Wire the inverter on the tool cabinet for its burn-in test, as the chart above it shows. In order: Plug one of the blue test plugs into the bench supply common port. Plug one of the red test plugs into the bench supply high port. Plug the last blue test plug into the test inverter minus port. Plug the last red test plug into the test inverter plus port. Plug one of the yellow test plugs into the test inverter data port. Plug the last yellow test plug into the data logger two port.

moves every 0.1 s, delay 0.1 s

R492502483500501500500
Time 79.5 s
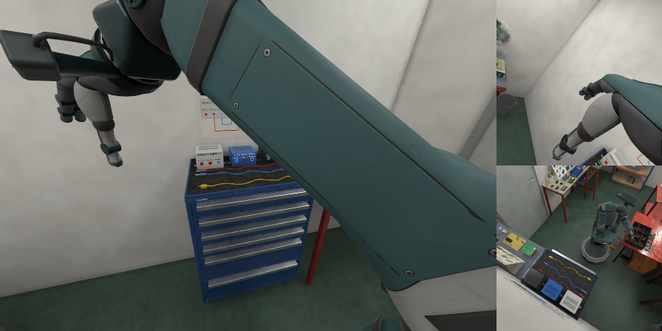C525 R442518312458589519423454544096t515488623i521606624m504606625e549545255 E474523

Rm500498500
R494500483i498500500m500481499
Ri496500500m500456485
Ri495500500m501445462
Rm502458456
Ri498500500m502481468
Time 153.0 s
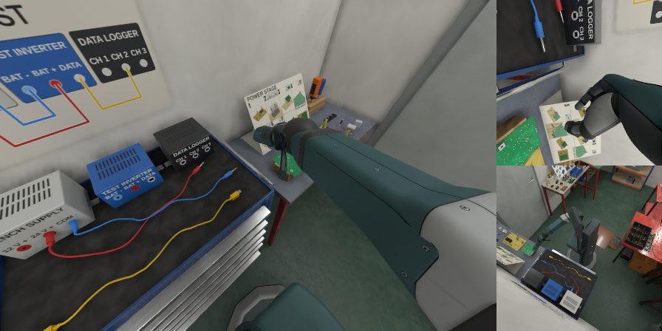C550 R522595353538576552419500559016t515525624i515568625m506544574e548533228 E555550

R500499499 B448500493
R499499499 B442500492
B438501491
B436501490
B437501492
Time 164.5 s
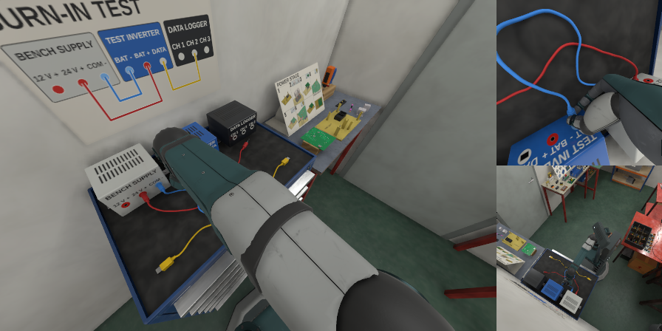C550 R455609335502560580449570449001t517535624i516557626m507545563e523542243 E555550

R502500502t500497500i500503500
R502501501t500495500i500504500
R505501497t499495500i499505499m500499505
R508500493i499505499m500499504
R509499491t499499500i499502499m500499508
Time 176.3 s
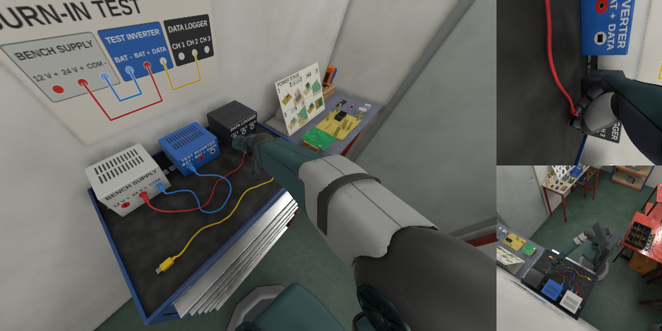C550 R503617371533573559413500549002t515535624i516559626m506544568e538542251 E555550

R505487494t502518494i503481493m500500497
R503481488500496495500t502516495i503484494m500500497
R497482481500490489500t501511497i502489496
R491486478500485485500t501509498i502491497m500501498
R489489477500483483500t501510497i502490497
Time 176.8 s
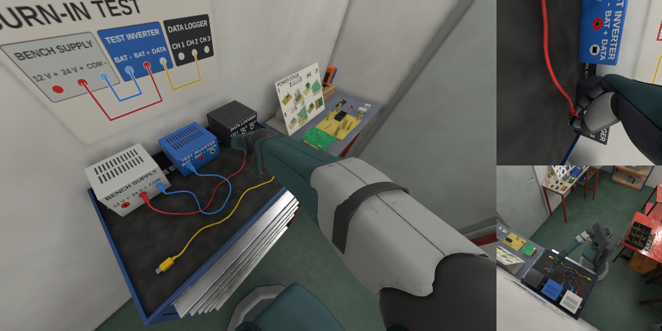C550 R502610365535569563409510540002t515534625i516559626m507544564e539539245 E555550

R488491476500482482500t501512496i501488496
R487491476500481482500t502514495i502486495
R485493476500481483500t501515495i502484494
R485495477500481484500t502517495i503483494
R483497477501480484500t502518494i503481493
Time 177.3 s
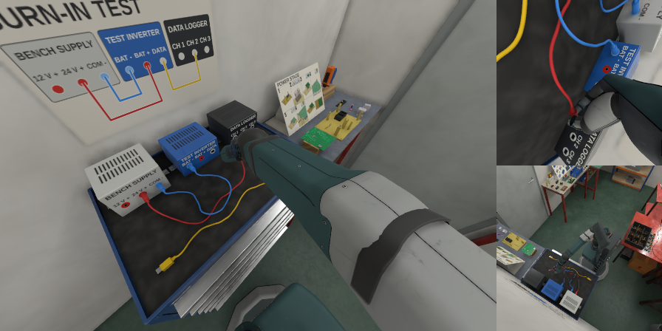C550 R495605352531557576409540507002t515535624i516559626m507545563e539536237 E555550

R481498477501479485500
R478501477501479485500t501513496i502486496
R476504478501479486500t501511496i502488496
R475507479501479487500t501513496i502486495
R474507480501479488500t502515495i503484494
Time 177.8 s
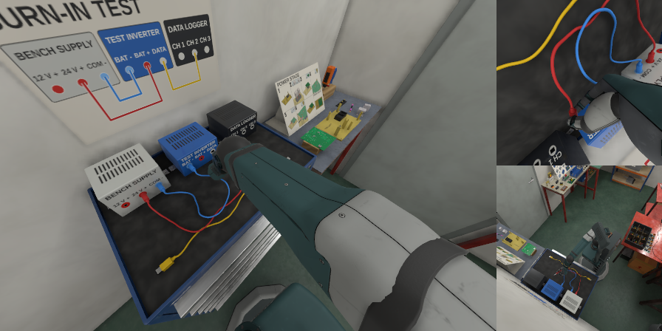C550 R483605341514549586428564475002t515535625i516559626m507545563e539534232 E555550

R476507484501481489500t502517494i503482493
R481507491501484490500t502519494i504481493
R486506498501487492500i503481493
R491505503501490494500
R495504503501494496500t502519493
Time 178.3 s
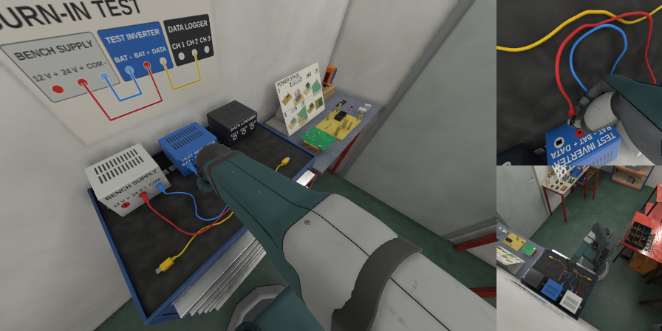C550 R473608336495546589452577458002t515535625i516559626m507545563e536535233 E555550

R498501502500497498500t502514496i503485495
Rt501510497i502489497
hold
hold
R497501503500501501500
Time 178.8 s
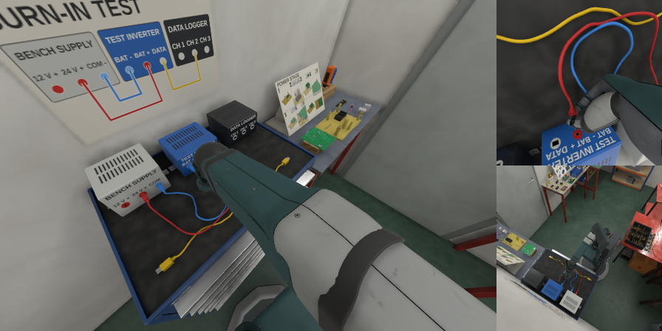C550 R472609337493546589456578456002t515535625i516559627m507545563e534536234 E555550

R494501506
R493500507
R494499506
R495500504
R496500504500500500500
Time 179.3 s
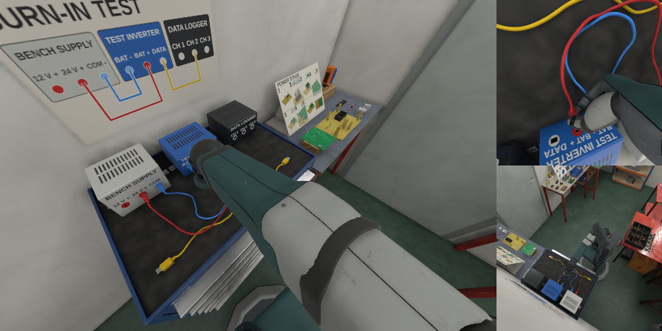C550 R469609340493546589455578456002t515535625i516559627m507545563e532537237 E555550

R497499504
R497499503
hold
hold
hold
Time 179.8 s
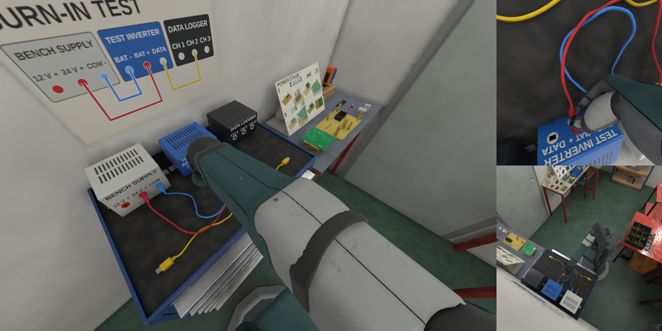C550 R467609341493546589455578456002t515535625i516559627m507545563e531538239 E555550

R499500501t501515495i502484494m500500501
R498500502t502521492i504478491
R497500504
R496500504i502478491m500500499
R495501505t502525490i495475488
R495502505499500500500t504528488i493474487
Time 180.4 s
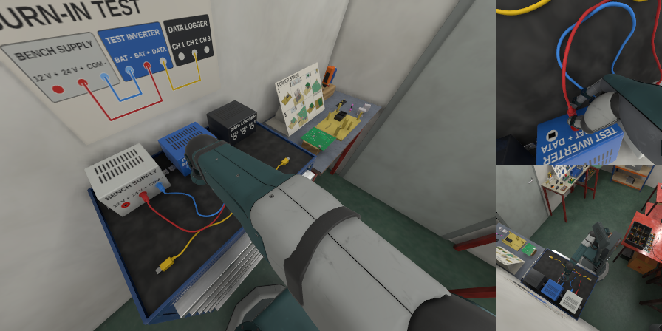C550 R466609342493546589455578456000t515536624i528557626m507545564e530539240 E555550

R494502507t503532486i493471485
R492501509t504536482i500465480
R494500505t507539480i505461477
R496499503t507541478i506460475
hold
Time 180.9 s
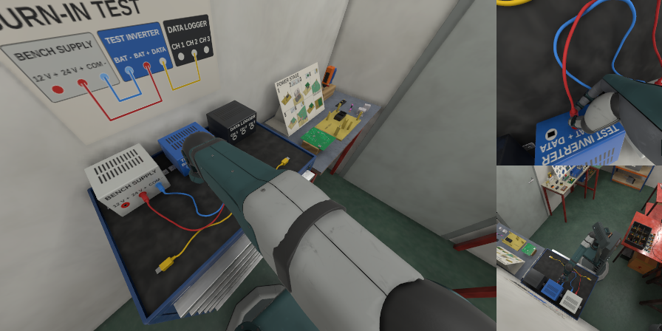C550 R464609344494547588455577456001t513535624i518558626m507545562e528540242 E555550

hold
R498500503t507537481i506463479m500500501
R500500502t504521491i502479490m500500502
R501500501t503501498i500499498m500499507
R502501499501499500500t502494500i497506499m500499510
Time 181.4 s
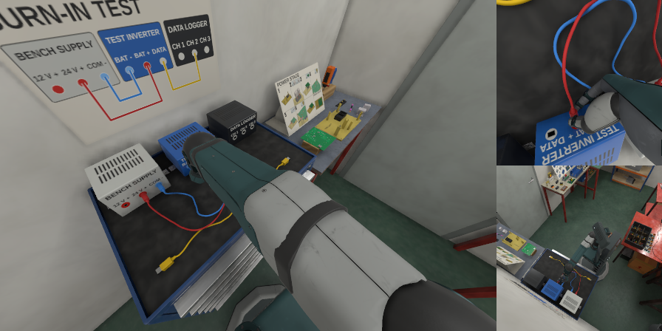C550 R465609344494546588455578456000t514536624i523558626m507544563e528540242 E555550

R504502496502498500500t502493500i492507499m500500511
R506501494504497500500t502493501i495506500m499501509
R508501493504496499500t500497501i495504500
R509501492504496499500t500505500i498498500
R507501494503497499500i500495500m500501500
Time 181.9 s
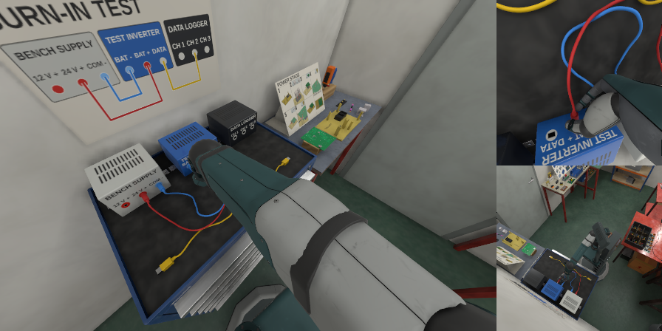C550 R467609341489541591458581459010t515529625i515566626m506543575e532538238 E555550

Rt500507500i501494500m500501499
Rt500504500i501495500
R500500501500500500500t500504500i501495500
R498500502t500504500i501495500
R497500503t499504500i500495500
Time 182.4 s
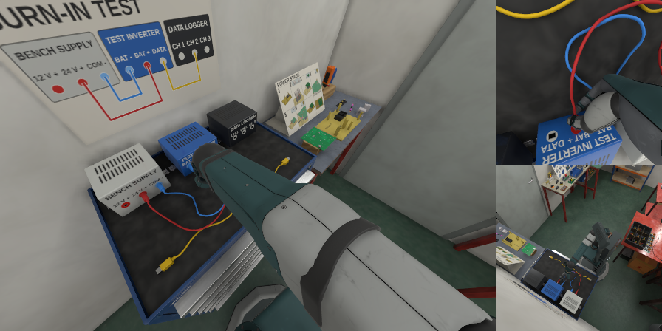C550 R468610341488540591458581459000t516536624i516558626m506543574e532537237 E555550

R495500505t499500500i500498500
R494499507t500508497i501491497m500500499
R492499509m500500498
R490499511m500500497
R489500512
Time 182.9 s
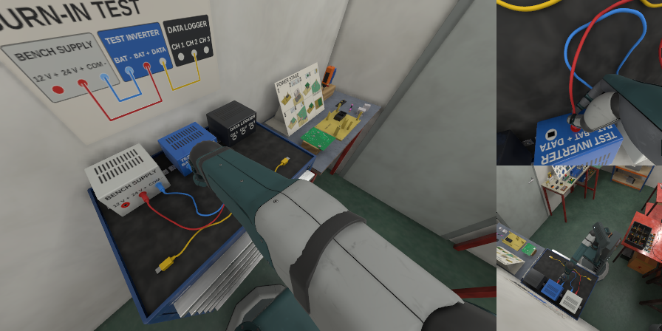C550 R466610343488541591459581458000t517537624i516555626m506543573e531538239 E555550

R491499510
R493499508501500501500
hold
hold
R498499504
R502499500
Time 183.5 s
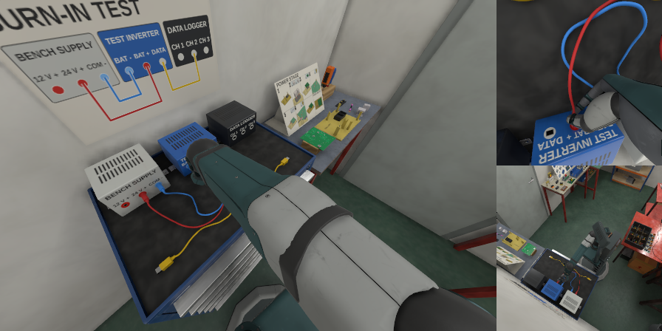C550 R464610344488541590459581458000t518537624i517555625m506543571e529539241 E555550

R502499499
R502499499t499509497i501491497m500500499
Rt500510497i502490497
Rt500511497i502489497m500501498
R502499499t500512497i502488496
Rt501513496i502487495
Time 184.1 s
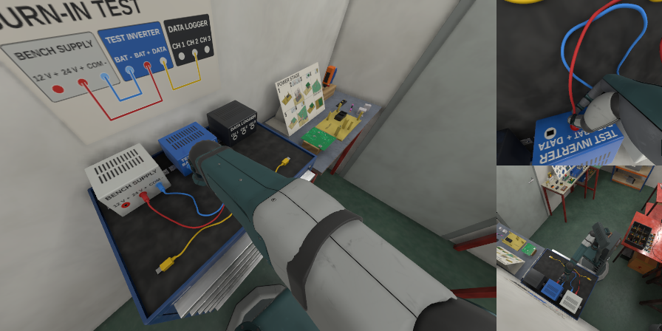C550 R466610343488540591458581459000t516538624i517555626m506543569e531538239 E555550

Rt501514495i502486494m500500499
Rt501515495
R501500500t500509497i501491497m500500501
R500500500t500498499i500502499m500500502
Rt500491500i499509500
R500499499t500495500i500505500m500500503
R504495490t500489500i499512500m500500503
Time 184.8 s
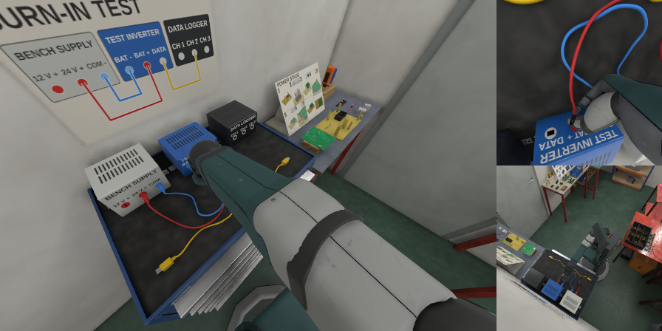C550 R466610343488540591458581459003t515534624i516560625m506543569e531538239 E555550

R510491481499502501500t500493500i499510499m500500504
R518483481497509505500i499510499m500500505
R525476487494517509500i500507500
R530477492492523512500i500504500m500500501
R532481495492526514500i500498501
